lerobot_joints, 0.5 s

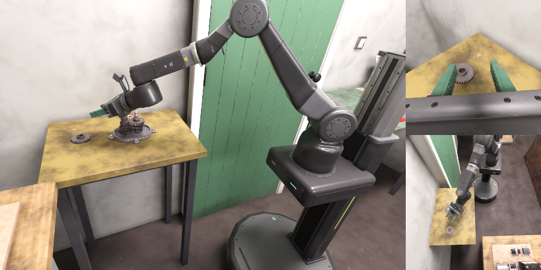R joints 21 57 58 99 -10 83, 804 -318 125, 76 -47 -44, -51 -86 4, 54. Torso joints 471. Base. Camera 697 499 508, -30 -80 -52, -95 30 9
{"j1.pos": 21.2, "j2.pos": 56.6, "j3.pos": 58.2, "j4.pos": 98.6, "j5.pos": -9.7, "j6.pos": 83.4, "grip.pos": 49, "t1.pos": 470.5, "forward.pos": 0.0, "left.pos": 0.0, "turn_left.pos": 0.0}

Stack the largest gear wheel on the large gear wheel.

{"j1.pos": 16.4, "j2.pos": 68.8, "j3.pos": 38.4, "j4.pos": 119.4, "j5.pos": -31.2, "j6.pos": 73.6, "grip.pos": 54, "t1.pos": 470.5, "forward.pos": 0.0, "left.pos": 0.0, "turn_left.pos": 0.0}
